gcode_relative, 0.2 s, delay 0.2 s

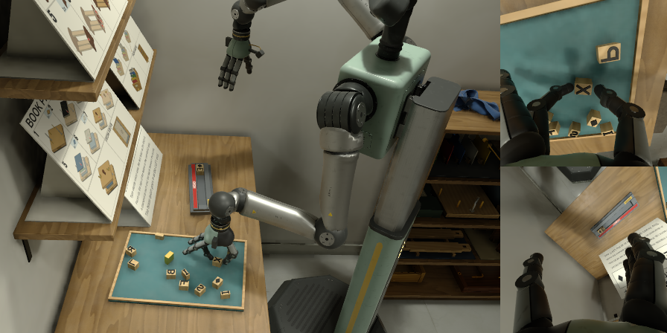R 545 1 426, 0 0 -100, 0 100 0, 126, tips 0 -75 145, 23 74 147, 0 74 147, -23 74 147. L 297 437 38, 1 -1 -100, -96 -28 0, 31, tips 0 26 145, 23 -103 129, 0 -23 146, -23 -103 129. Base. Camera -262 1307 1205, 38 -70 -61, -84 -54 9

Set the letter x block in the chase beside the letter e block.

T2 G91 G1 X0.0 Y0.0 Z0.0 A0.0 B0.0 C0.0 S10.2
T2 M100 (thumb) 0.0 -4.2 -2.0
T2 M100 (index) 0.0 2.4 1.9
T2 M100 (middle) 0.0 7.5 -2.8
T2 M100 (ring) 0.0 2.9 2.9
